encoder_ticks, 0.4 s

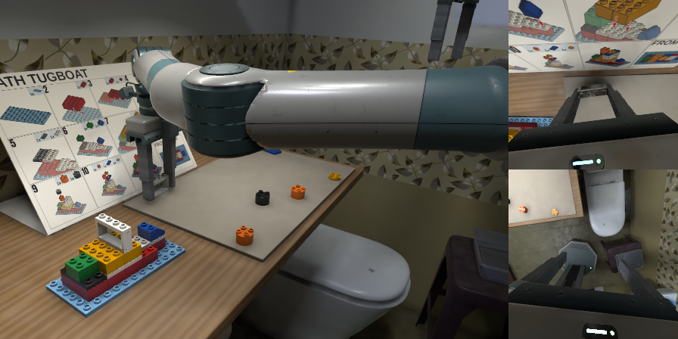R joints 124 41 -83 122 -52 100 -94, 407 -167 322, 0 0 -100, 0 -100 0, 128. L joints 84 48 -81 69 -96 92 -137, 708 454 28, 0 0 -100, 38 -92 0, 63. Torso joints 674. Camera 32 829 385, 66 -65 -38, -68 -73 5
3456,2511,1108,3436,1453,3185,984,128,2998,2600,1127,2833,961,3097,485,63,674

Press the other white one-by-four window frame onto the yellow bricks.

3457,2511,1108,3437,1454,3184,984,128,3025,2623,1135,2864,968,3129,537,53,674
